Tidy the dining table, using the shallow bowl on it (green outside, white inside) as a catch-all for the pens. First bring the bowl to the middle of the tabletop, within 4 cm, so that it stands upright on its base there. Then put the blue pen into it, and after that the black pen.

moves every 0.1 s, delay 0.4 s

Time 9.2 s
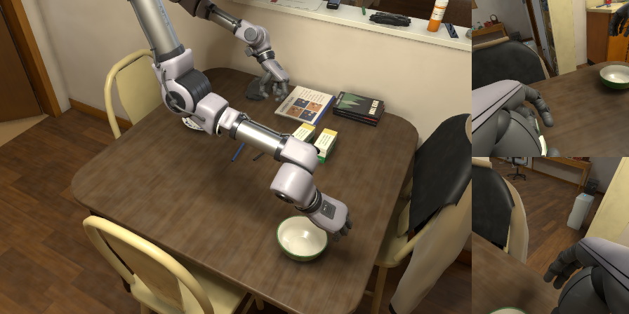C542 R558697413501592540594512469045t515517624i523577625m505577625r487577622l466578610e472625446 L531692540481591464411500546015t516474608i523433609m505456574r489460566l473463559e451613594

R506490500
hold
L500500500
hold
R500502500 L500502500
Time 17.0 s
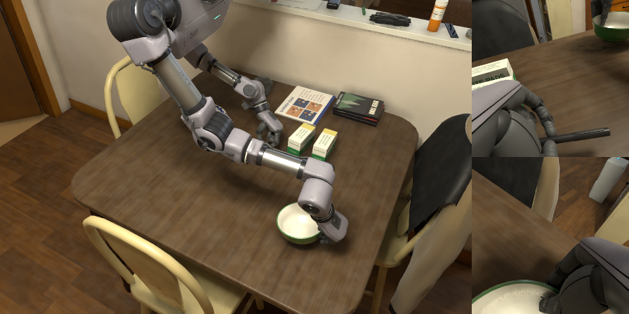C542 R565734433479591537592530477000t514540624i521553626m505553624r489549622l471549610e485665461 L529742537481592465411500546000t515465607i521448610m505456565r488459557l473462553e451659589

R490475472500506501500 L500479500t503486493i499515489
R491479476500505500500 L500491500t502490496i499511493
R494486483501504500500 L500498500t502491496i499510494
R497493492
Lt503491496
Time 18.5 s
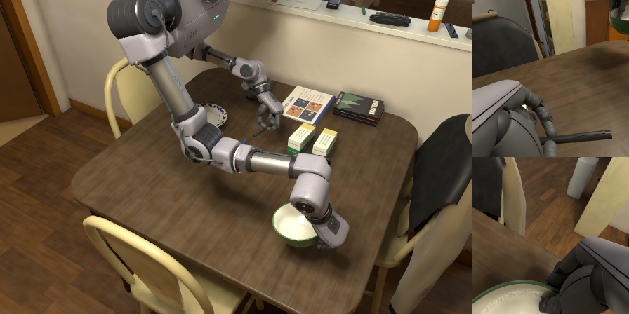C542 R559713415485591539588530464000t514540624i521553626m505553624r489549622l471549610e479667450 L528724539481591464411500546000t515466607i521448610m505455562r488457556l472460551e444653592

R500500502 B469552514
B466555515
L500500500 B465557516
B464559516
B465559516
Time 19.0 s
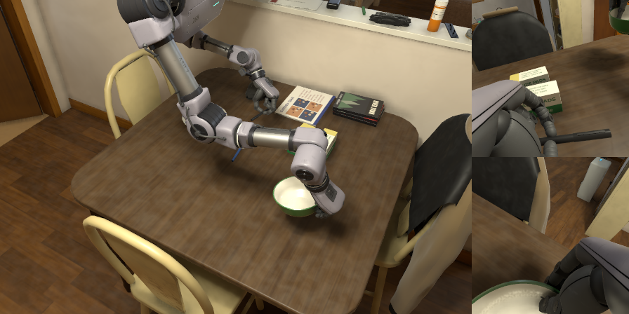C542 R561713444483591539590531468000t514540624i521553626m505553624r489548622l471549610e480667473 L526724567483592464410500543000t515466607i521448610m505455562r488457556l472460551e440653613

Ri498477488m500493497r501493497 B465558516
B467555515
B469551514
B473545512
B477538510
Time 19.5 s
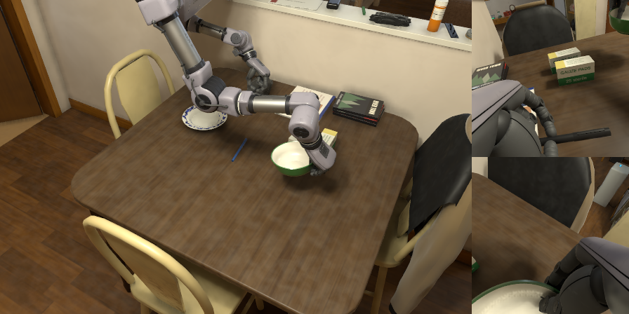C542 R563714486481591538591531473000t514540624i521553626m505553624r489548622l471549610e480667510 L520724606485592463407500537000t516466608i521448610m505455562r488457556l472460551e432653648

B482530508
B487522506
B492513504
hold
hold
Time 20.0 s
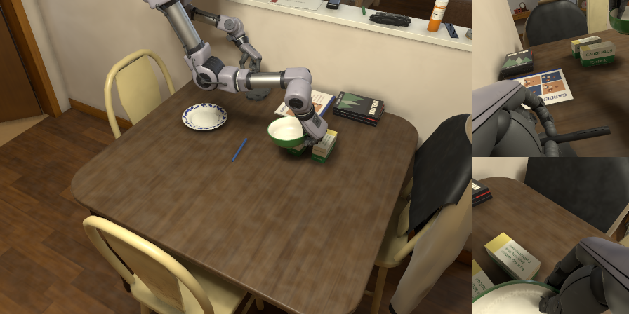C542 R562714520479591537592531477000t514540624i521553626m505553625r489548622l471549610e478667541 L514724638487592462406500533000t516466608i521448610m505455562r488457556l472460551e423653676

hold
hold
hold
hold
hold
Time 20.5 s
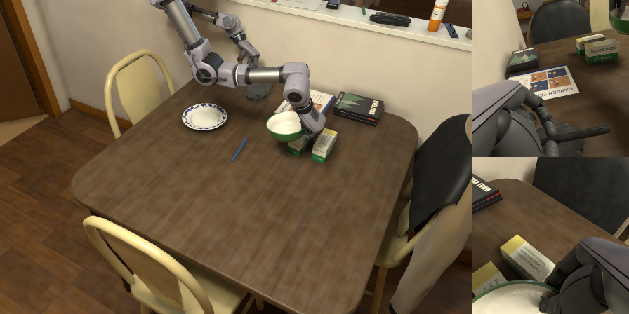C542 R561713525479591536593530478000t514540624i521553626m505553625r489548622l471549610e477667549 L512724643487591462405500532000t516466608i521448610m505455562r488457556l472460551e421653683

R492504500500504501500
R483510501500509501500
R475516503500514501500
R472518503501516500500
R469520503501517500500
R468521502500518501500
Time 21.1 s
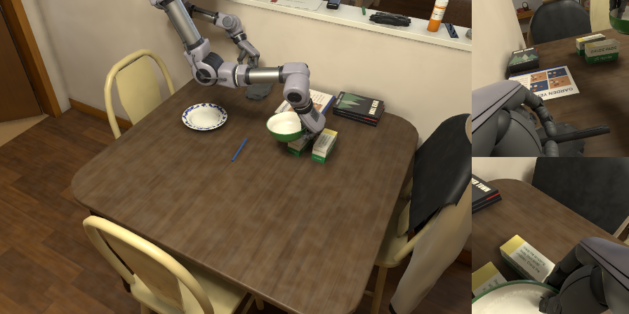C542 R561714525480591537592531476000t514540624i521553626m505553625r489548622l471549610e476667549 L513724643487592462405500532000t516466608i521448610m505455562r488457556l472460551e421653683

R470521503500517501500
R471523503500516501500
R477524502500512500500
R484524502501509500500
R492522501501506501500 Lt503490495
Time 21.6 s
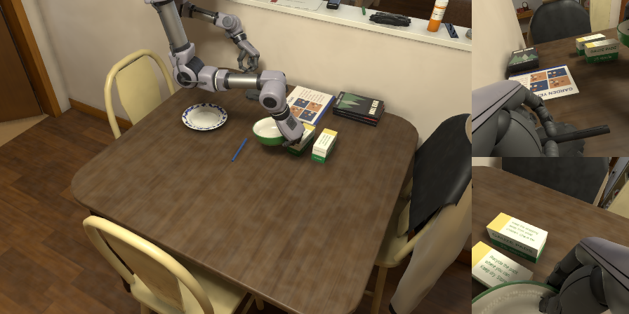C542 R546724527491591541581531451000t514540624i521553626m505553625r489548622l471549610e458674556 L512724643487591462405500532000t516466608i521448610m505455562r488457556l472460551e421653683

R497519500t507536480m500494497
R499516500
R499512500
R500507500
R500502500
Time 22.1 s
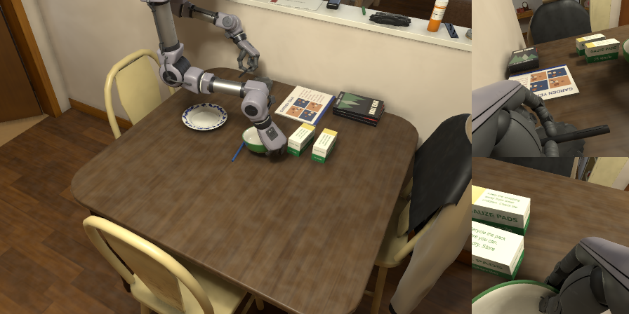C542 R535737528500590543569531435000t514540624i521553626m505553625r489548622l471549610e447675561 L512724644487592462405500532000t516466608i521448610m505455562r488457556l472460551e421653683

hold
hold
hold
hold
R501500500
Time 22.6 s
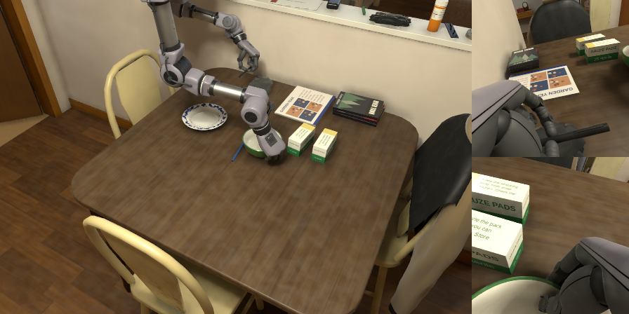C542 R535742529499590543569532435000t515540624i521553626m505553624r489548622l471549610e447675561 L512724643487592462405500532000t517466608i521448610m505455562r488457556l472460551e421653683

hold
hold
R501499499
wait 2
R500501500499500499500t503519493i499488495m500497499r500497498
Rt500499500i500499500m500499500r500499500
R500500501500500500500i500501500m500501500r500501500l500501500
hold
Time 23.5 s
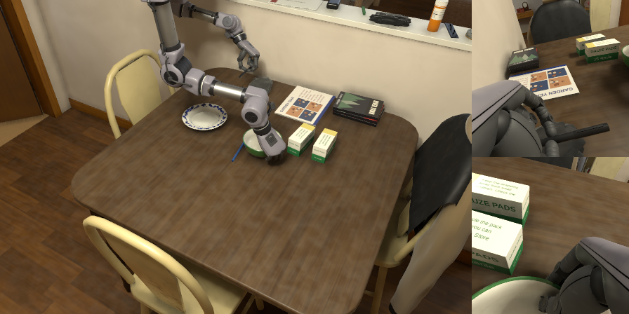C542 R535742528499590543569532435000t515540624i521553626m505553624r489548622l471549610e448675560 L512724643487592462405500532000t517466608i521448610m505455562r488457556l472460551e421653683

Rt500500499i500501499m500501499r500501500l500502500
Rm500501500r500501500l500502500
Rt500496500i500505500m500505500r500504499l499505500
Rt500491500i501510499m500509500r499511499l498508500
Rt500489501i501511500m500511501r499513500l497516500
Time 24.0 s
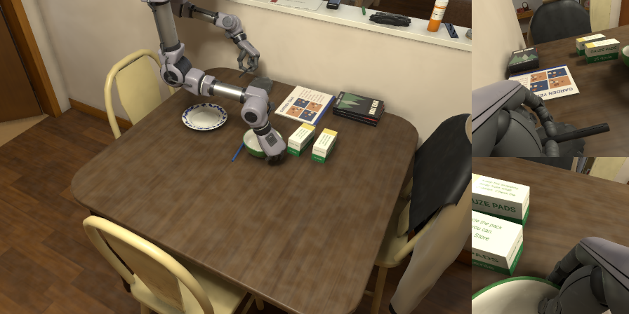C542 R536742528500591542569531434002t515538624i521555626m505554625r489549622l471550610e447675561 L512724643487592462405500532000t517466608i521448610m505455562r488457556l472460551e421653683

Rt500489500i501511500m500512501r499513500l497512500
Rt500492500i501508500m500509500r499510500l497513500
Rm500505500r499509500
Ri500502500
hold
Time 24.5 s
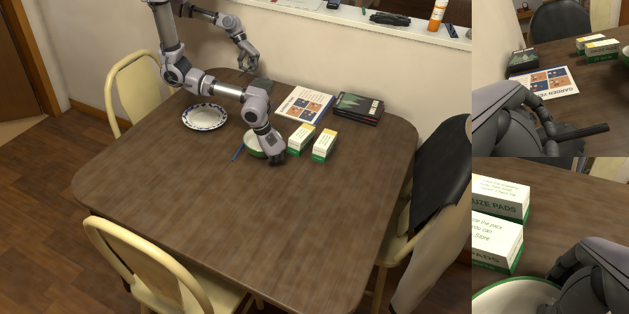C542 R536742528500591543569531434019t515530624i522564625m505563625r488559621l469560610e447675561 L512724643487592462405500532000t517466608i521448610m505455562r488457556l472460551e421653683

R500496497
R500488494
R500479490
R500474487
R500471486
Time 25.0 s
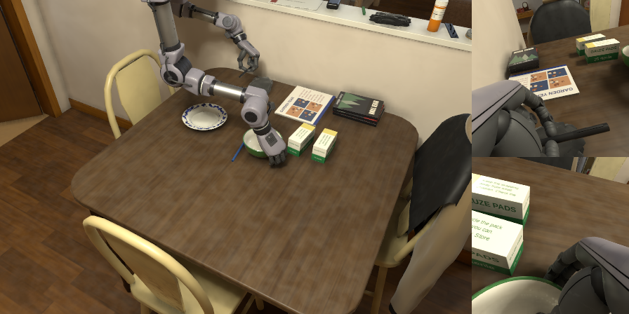C542 R536742528500591543569531434035t515522624i523572625m505572625r487572622l467573610e447675561 L512724643487592462405500532000t517466608i521448610m505455562r488457556l472460551e421653683

R500470486
R500477489
hold
R500498499
hold
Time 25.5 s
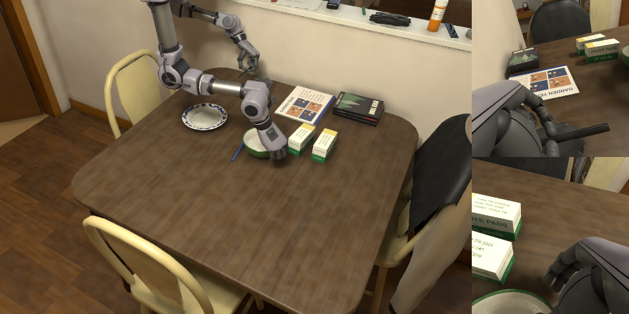C542 R536731523500591542569531434036t515522624i523572625m505572625r487572622l467573610e446675557 L512724643487591462405500532000t517466608i521448610m505455562r488457556l472460551e421653683

hold
Rt500499501i500501501
Rt500492501i501509502m500491494r500495498l500499499 Li499509494
Rt500480502i502521502m500476477r501481487l503485495
Rt500472499i502524500m500475462r502470467l506470481
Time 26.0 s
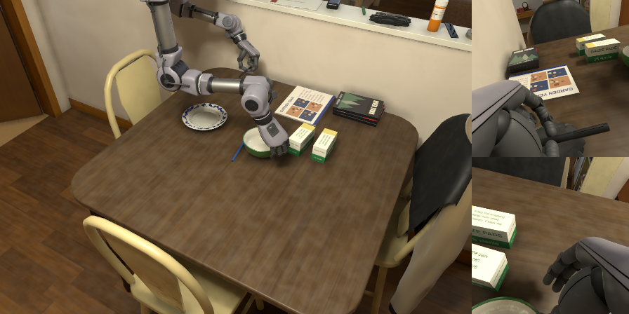C542 R535725520500591543569531434036t515522624i523572625m505572625r487572622l467573610e446675554 L512724643487592462405500532000t517466608i521448610m505455562r488457556l472460551e421653683

Rt501475497i502522497m500485463r501475454l506469464
Ri501512497m500495478r500489462l503482460
Rm500498490r500498483
Rm500499494r500500494
Rr500501497l500500495
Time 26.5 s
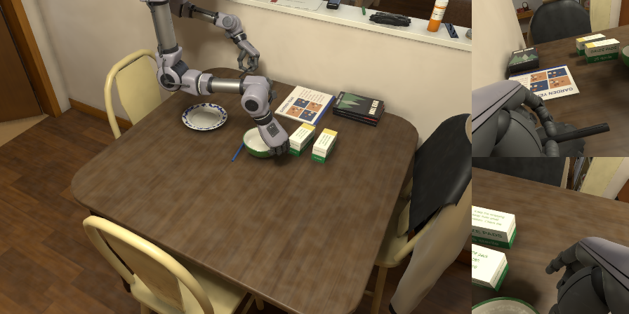C542 R535725520500591543569531434059t515498625i525597627m505546593r489545596l472548596e446675554 L512724643487592462405500532000t517466608i521448610m505455562r488457556l472460551e421653683

R493501502500500498500t500503501i500497501r500501497l500501497
R481502506498499495500t499507501i499493501m500500499
R466505510497498493500t500510501i499490501
R456506513496497490500t500510500i499490500
R452507514495496488500t500510498i499491497
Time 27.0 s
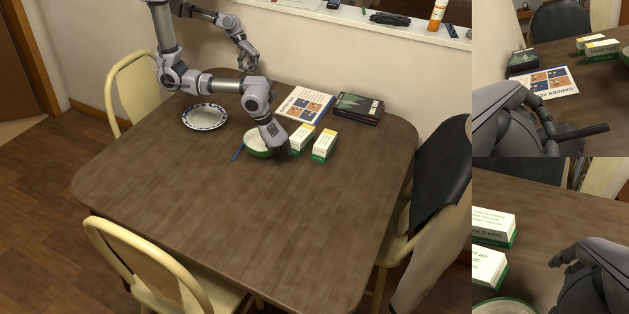C542 R535725520500591543569531434072t515488623i526605625m505543575r489540567l473537561e446675554 L513724643487592462405500532000t517466608i521448610m505455562r488457556l472460551e421653683

R451508514495496488500t500510494i499490493
R455508513496497489500t500510489i499491489
R461509511497498490500t500510486i499491487
R471512509498498492500t500510490i499491491
R484515505499499495500t500510495i499491496
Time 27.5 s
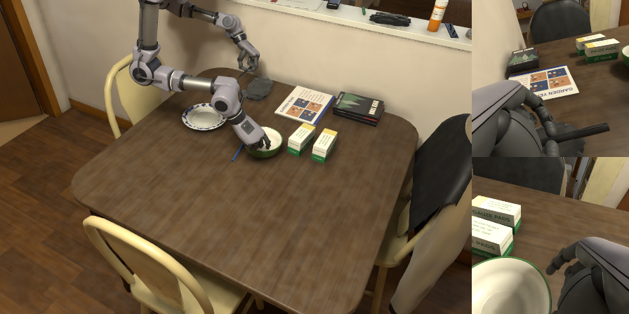C542 R516728526513592536576514436048t515503623i524588624m505543575r489540566l473538560e421673560 L512724643487591462405500532000t517466608i521448610m505455562r488457556l472460551e421653683

R492514502t500510499i499491499
Rt500507499i499494498m500500499r500500499l500500499
Rt500499500i500499500m500501500r500499500
Rt500501500i500499500
hold
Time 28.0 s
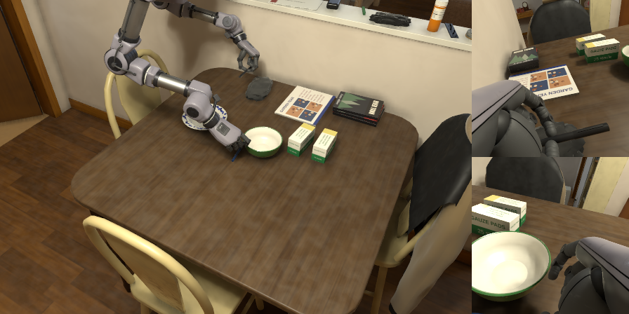C542 R501734531525591532579500439023t515520609i523572610m505543574r489540566l473538560e400665564 L512724643487592462405500532000t517466608i521448610m505455562r488457556l472460551e421653683

Rt500502499i499496499r500501500
R500508500t501508497i499490496m500499497r500501498l500500498
R500519500t500501500i500499500m500499500r500501500l500500501
R501524501i500500501l500500501
R501524501t500505499i500496499m500500499r500500499l500500499
